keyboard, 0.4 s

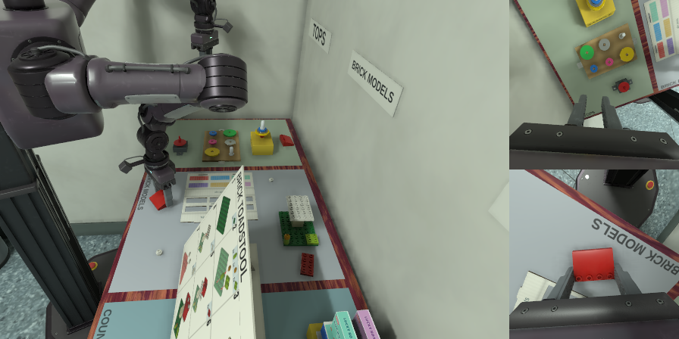R -256 624 690, 0 100 0, -63 0 77, 62. L -161 351 1095, 0 100 0, -39 0 -92, 25. Base. Camera 642, 2 59 80, 100 -4 0

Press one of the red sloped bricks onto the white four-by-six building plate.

R> d22 r32 s4 e10 x10
